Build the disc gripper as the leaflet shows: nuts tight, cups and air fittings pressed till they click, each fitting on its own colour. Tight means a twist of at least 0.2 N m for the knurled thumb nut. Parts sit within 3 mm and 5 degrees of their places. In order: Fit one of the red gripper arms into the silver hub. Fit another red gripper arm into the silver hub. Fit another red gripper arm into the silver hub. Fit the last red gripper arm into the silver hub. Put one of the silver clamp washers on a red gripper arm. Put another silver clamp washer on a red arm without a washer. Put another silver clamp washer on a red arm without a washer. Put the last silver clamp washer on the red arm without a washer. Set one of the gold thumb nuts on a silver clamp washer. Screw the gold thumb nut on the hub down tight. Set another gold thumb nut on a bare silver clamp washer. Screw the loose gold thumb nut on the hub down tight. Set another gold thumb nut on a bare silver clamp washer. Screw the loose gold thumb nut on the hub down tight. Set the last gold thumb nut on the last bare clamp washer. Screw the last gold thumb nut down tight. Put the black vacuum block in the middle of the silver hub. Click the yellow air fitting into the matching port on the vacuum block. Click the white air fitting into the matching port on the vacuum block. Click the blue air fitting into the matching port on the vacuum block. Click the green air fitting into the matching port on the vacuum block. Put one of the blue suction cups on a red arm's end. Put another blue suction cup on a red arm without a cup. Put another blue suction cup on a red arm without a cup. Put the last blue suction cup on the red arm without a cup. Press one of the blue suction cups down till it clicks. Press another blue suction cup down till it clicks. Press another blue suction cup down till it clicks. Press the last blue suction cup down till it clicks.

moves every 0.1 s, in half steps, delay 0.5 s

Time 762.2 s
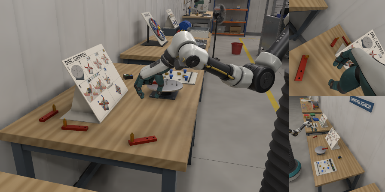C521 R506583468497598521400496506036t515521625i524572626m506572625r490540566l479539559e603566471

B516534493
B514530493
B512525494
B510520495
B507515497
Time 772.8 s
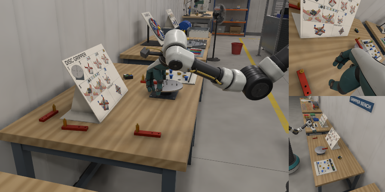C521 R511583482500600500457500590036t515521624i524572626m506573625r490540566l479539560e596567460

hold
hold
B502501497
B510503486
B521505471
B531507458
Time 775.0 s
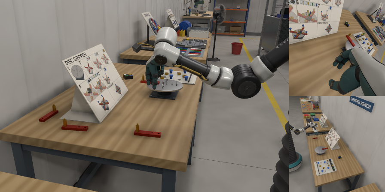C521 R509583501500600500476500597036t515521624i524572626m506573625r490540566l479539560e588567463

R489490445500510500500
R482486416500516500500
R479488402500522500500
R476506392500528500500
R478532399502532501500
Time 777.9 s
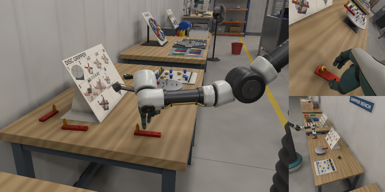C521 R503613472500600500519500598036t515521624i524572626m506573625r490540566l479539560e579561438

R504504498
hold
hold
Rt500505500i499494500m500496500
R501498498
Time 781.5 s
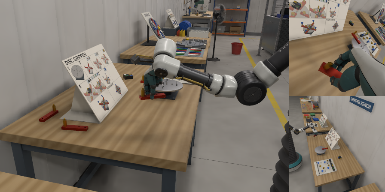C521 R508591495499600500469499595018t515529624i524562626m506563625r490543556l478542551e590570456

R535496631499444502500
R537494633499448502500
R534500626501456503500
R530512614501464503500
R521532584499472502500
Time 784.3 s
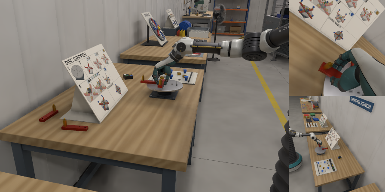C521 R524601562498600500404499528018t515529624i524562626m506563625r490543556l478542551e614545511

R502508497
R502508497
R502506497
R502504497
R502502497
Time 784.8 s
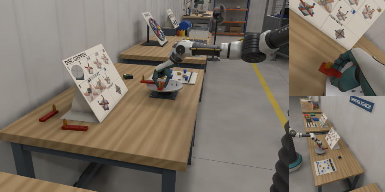C521 R524604562498600499404499529018t515529624i524562626m506563625r490543556l478542551e613547509

hold
hold
R504498498t502517495i499491497m500492497
Rt501506499i500497499m500497499
Rt500499500i500501500m500501500
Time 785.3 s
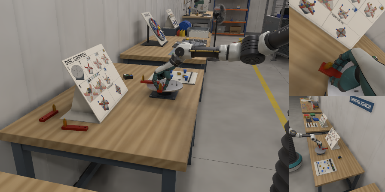C521 R523607562498600499404499529018t515529624i524562626m506563625r490543556l478542551e612548508

R503496495t500497500i500503500m500503500
R503482495t500495500i499505500m500505500
R502464497500504500500t500492500i499510500m500509500r500498504l500498504
R503438499500518500500t500495500i500507500m500507500l500499503
R502422497500536500500m500503500r500498507l501498506
R503412495500552500500r500500504
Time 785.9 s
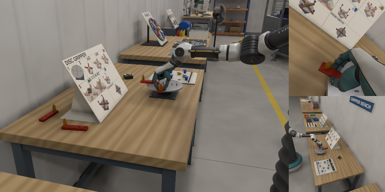C521 R524607562498600500404498528021t515528624i524564626m506564625r490543556l478542551e611548508

R502414494500558500500r500500504l500500503
R500418493500562500500l500500502
R495424489500562500500r500500502
R488428478500564500500
R482438466500562500500r500499501l501500501
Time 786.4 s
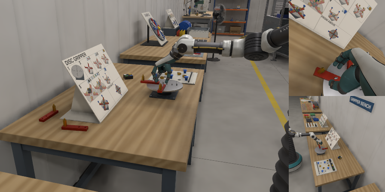C521 R524596562498600500410499543036t515521624i524573626m506573625r490541562l478539556e616545511

R470464448500556500500r500499501
R463490440498548499500
R473502451498530499500
R488500475
hold
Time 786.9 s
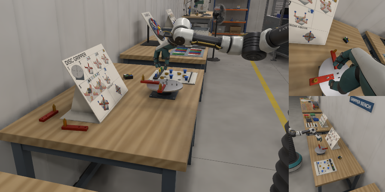C521 R522577559498600501444498583036t515521624i524573626m506572625r490541565l478539559e614545511

R503496499500500500500
hold
hold
B502500503
B508500513
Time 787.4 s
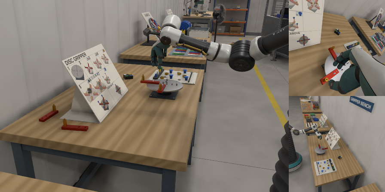C521 R517575550499600501469499595036t515521624i524573626m506572625r490540566l479539560e598551497

B517500528
B526501543
R491502496 B534502555
B540502565
B544502572
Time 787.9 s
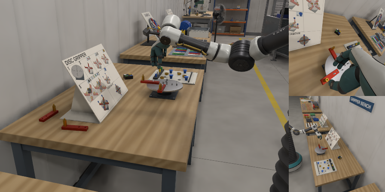C521 R516575549498600501469499595036t515521624i524573626m506572625r490540566l479539560e597551497

B547503577
B547503576
B545503574
B541502568
B536502559
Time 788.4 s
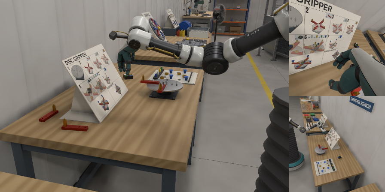C521 R474575520498600500452499588036t515521624i524573626m506572625r490540566l479539560e568552485

B529501546
B519501532
B510500517
hold
hold
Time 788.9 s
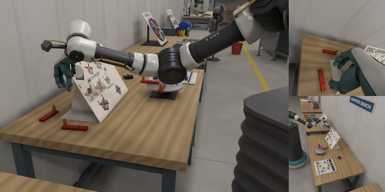C521 R425575467499600500431499572036t515521624i524573626m506572625r490540566l479539560e525552457

hold
hold
hold
hold
hold
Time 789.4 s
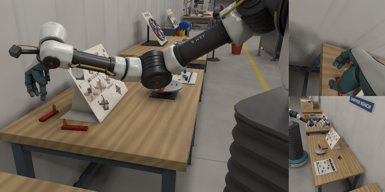C521 R414575449498600500425499566036t515521624i524573626m506572625r490540566l479539560e511551444

hold
hold
R503500499
R503514499e497516501
R504532498e499534502
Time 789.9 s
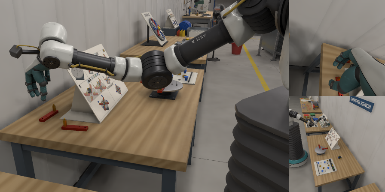C521 R414575449498600500425499566036t515521624i524573626m506572625r490540566l479539560e510551443

R504550498e499550504
R503552499e498550503
R503548499e498548503
R503542499e497546505
R503538499e497544505
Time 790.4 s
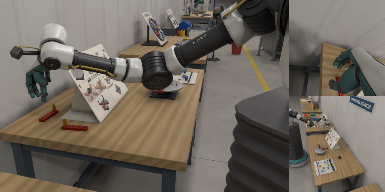C521 R414577449498600500425499567036t515521624i524573626m506572625r490540566l479539560e511552443

R503538499e497544505
R503538499e497544505
R503536499e497544508
R503528499e495542511
R504512501e494526508
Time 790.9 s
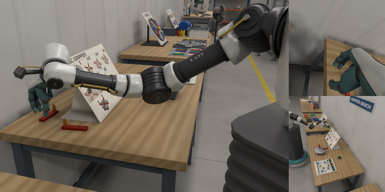C521 R414591449498600500425499567036t515521624i524573626m506572625r490540566l479539560e511565444

hold
hold
R504496498
hold
hold
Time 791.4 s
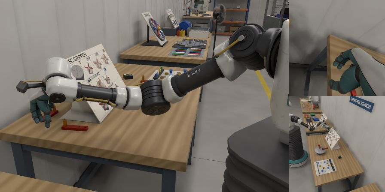C521 R414600449498600500425499567036t515521624i524573626m506572625r490540566l479539560e510576446

R513496523500512500500
R525492548500526500500
R535486569500542500500
R538486576500552500500
R538486576500558500500
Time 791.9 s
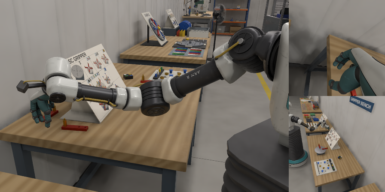C521 R414600449498600500425499567036t515521624i524573626m506572625r490540566l479539560e510577447

R538490576499562497500
R538498573499562497500
R537510570501562498500
R532534560501558498500
R527554547500552500500
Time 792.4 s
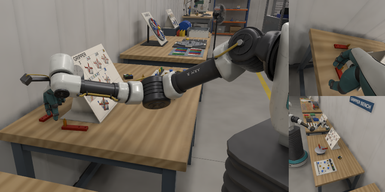C521 R420598463498600500448499586036t515521624i524573626m506572625r490540566l479539560e511574453

R517562526500538500500
R509554511500524500500
R506532502
R506510499502504501500
hold
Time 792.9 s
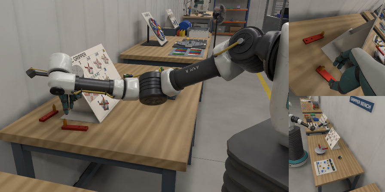C521 R427602480500600500497500600036t515521624i524573626m506572625r490540566l479539560e509571453

hold
hold
R504506501
R505516503499500497500
R507518504
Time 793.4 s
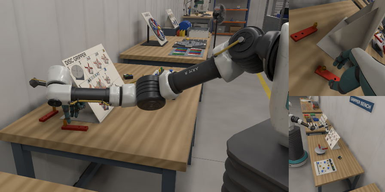C521 R429612482499600500513500599036t515521624i524573626m506572625r490540566l479539560e507572448

R504514501
R506520499
R504530498
R506528499
R503518499
R504508501
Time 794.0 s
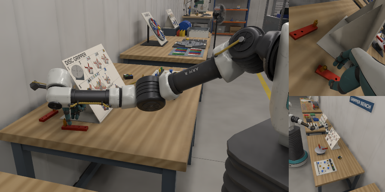C521 R429615483501600500513500599036t515521624i524573626m506572625r490540566l479539560e507573447

R504502498
hold
Ri500499500
hold
hold
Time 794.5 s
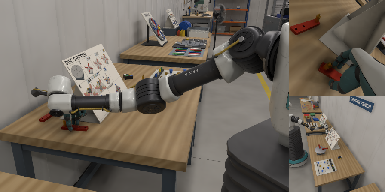C521 R429621483501600500513500599036t515521624i524573626m506572625r490540566l479539560e507574445

Rt500505500i500494500m500495500
R506498499
Rt500505500i500493500m500495500
Rt500504500i500493500m500495500
Rt500504500i500493499m500495500
Rt500499500i500492499m500495500
Ri500497499m500497500
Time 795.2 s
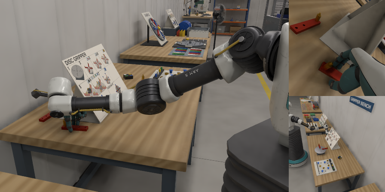C521 R429622483501600500513500599034t515522624i524571626m506571625r490540566l479539560e507574445

Rt501509498i499495498m500496498l500500499
R504496498t502519495i498493498m499494497r500500497l500500497
R504492498t503526492i498490497m499491496
R503484499r500500497l501500497
R503476499i498487496m500490496r500500497l501501498
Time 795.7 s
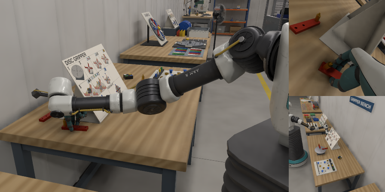C521 R429622483501600500513500599021t515527624i524563626m506563626r490540566l479539560e507574445

R503472499l501501498
R506472499r500500497l500500498
R504480501
Rr500501497l500500498
hold
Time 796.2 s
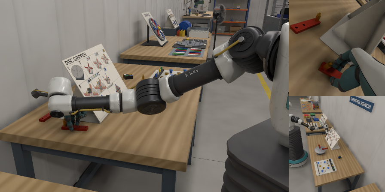C521 R429622483501600500513500599018t515529624i524562626m506562625r490540563l479539556e507574445

hold
R506494499r499501498l500501499
hold
hold
Rr500502499l500501499
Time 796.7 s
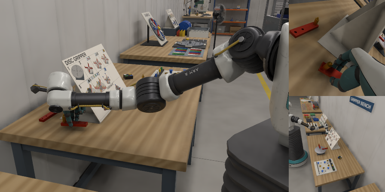C521 R429617483501600500513500599018t515528624i524562626m507562625r490540559l479540553e507573446

R505478496499492502500
R505448489499480502500
R511434473500466500500
R516442451500454500500
R522460431500446500500
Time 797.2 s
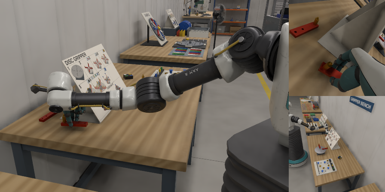C521 R429617483501600500513500599018t515528624i524562626m507562625r490542556l478541552e507573446

R526478414500438500500
R528496401498432499500
R529508395498434499500
R526510400498444499500
R518504433498466499500
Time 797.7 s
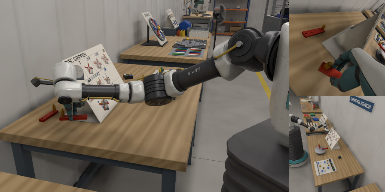C521 R431607476500600500488500599018t515529624i524562626m507562625r490543556l478542551e513573457

R508500467
hold
hold
hold
hold
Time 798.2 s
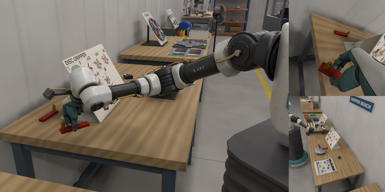C521 R437608453500600501441499580018t515529624i524562626m507562625r490543556l478542551e523569472

hold
R500496500500498500500
hold
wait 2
R501492498
R501480498e501490498
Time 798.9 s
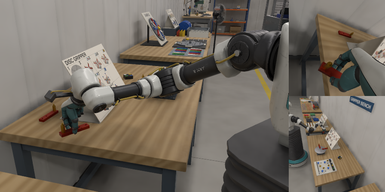C521 R438608451501600500439500579018t515529624i524562626m507562625r490543556l478542551e524570471

R501462498499500502500e502478494
R503446499e504468491
R504438501e502462489
R506438499e501460491
R503442499e501462491
R501448498e501466488
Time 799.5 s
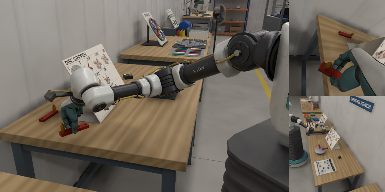C521 R437607451501600500438500578018t515529624i524562626m507562625r490543556l478542551e524570471

R501452498e501466488
R501452498e502466489
R503456499e502466489
R503468499e506472487
hold
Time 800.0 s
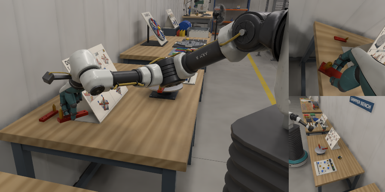C521 R438593451500600500438500578018t515529624i524562626m507562625r490543556l478542551e524560469

R502494497500500500500
hold
R501494498
hold
hold
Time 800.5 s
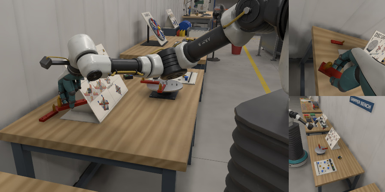C521 R437583451500600500438500579018t515529624i524562626m507562625r490543556l478542551e525552467

hold
B498499500
B496497500
B494495499
B492494498
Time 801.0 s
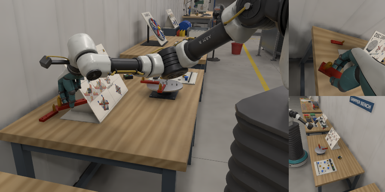C521 R437583451500600500438500579018t515529624i524562626m507562625r490543556l478542551e525551466

B489493498
B487491498
B485490498
B483489498
B481487498
B480485497
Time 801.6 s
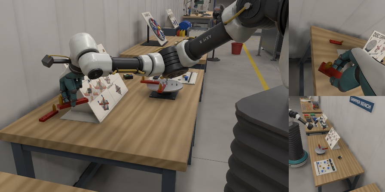C521 R438583454500600500438500579018t515529624i524562626m507562625r490543556l478542551e526551469

B478484496
B475483496
B473482496
B472481496
R504494501 B471480496
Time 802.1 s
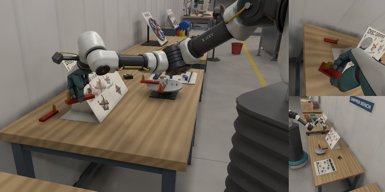C521 R443583464500600500439500579018t515529624i524562626m507562625r490543556l478542551e531551479

B469479496
B468478495
B466476495
B464475495
B463475495
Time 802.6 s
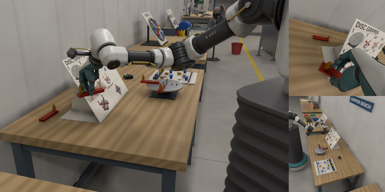C521 R449583482500600500440500580018t515529624i524562626m507562625r490543556l478542551e537551494

B462474494
B462474494
B460472494
B460472494
B458471494
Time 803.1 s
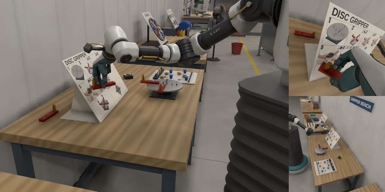C521 R458583503500600500441500581018t515529624i524562626m507562625r490543556l478542551e547551515

B457471494
B458471494
B457471494
B457471494
B457470494
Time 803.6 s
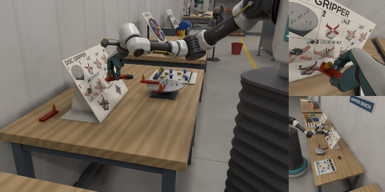C521 R470583530500600500443500582018t515529624i524562626m507562625r490543556l478542551e558551539

B457470494
B457470493
B456470493
B457471494
B458471494
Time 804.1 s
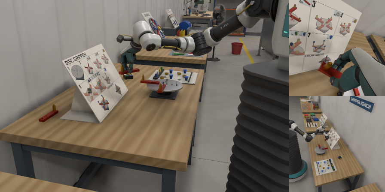C521 R483583558500600500445500583018t515529624i524562626m507562625r490543556l478542551e572551565

B458471494
B458471494
B459472494
B460472494
B461474494
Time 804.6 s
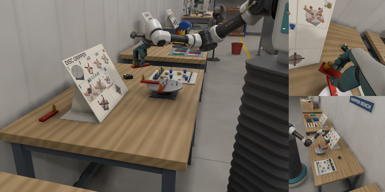C521 R497583586500600500447501585018t515529624i524562626m507562625r490543556l478542551e585551591

B461474495
B463474495
B465475495
B465476494
B466477495
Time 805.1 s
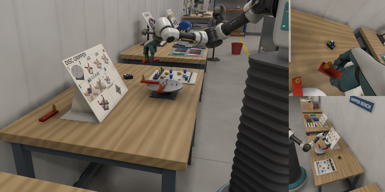C521 R510583613500600500449500586018t515529624i524562626m507562625r490543556l478542551e599551616

B468478496
B470479496
B471480495
B473481496
B474483496
